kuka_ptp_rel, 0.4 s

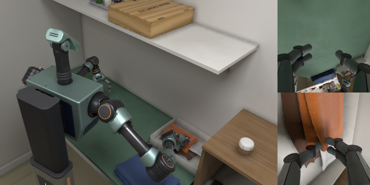R joints -29 62 111 15 -40 57, 473 -486 68, 68 -18 -71, 68 -18 71, 9, tips 0 -13 145, 12 12 147, -12 14 146. L joints 40 8 66 39 -111 143, 584 186 122, -11 -50 -86, 73 -62 27, 51, tips 0 34 145, 12 -33 147, -12 -34 147. Torso joints 724. Base. Camera -666 -780 1243, 71 39 -58, 51 -86 4

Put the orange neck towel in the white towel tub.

R: PTP_REL {A1 0.53, A2 -0.95, A3 0.03, A4 0.08, A5 -0.48, A6 -1.04}
L: GRIP(51.1)
